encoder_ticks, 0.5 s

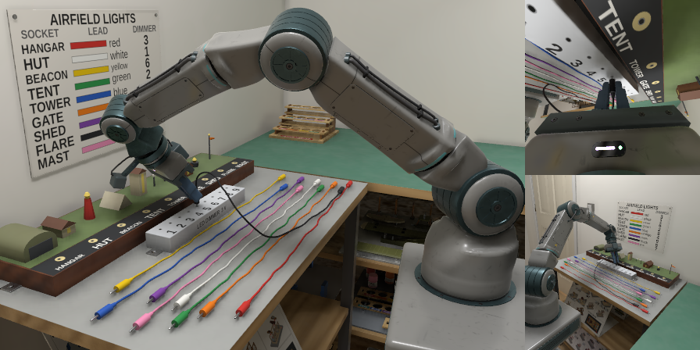R joints -26 48 -30 77 -10 81 125, 594 -27 63, -32 -53 -79, 86 -52 0, 11. Torso joints 390. Base. Camera 138 847 426, 31 -90 -31, -94 -33 0
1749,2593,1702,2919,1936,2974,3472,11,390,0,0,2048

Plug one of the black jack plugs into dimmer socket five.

1752,2605,1707,2925,1943,2957,3474,0,390,0,0,2048
